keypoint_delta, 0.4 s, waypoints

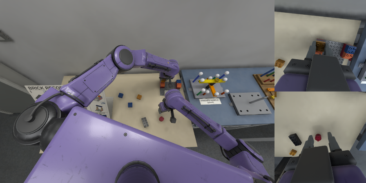R 178 676 190, 0 100 1, 97 0 25, 50. L 204 690 443, 1 97 25, 100 0 -6, 30. Base. Head 20 64. Camera 758, 0 90 44, 100 0 0

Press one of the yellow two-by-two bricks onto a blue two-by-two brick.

R501501503499499498499499497 L499500501516500497488500499 B500500500 E496499
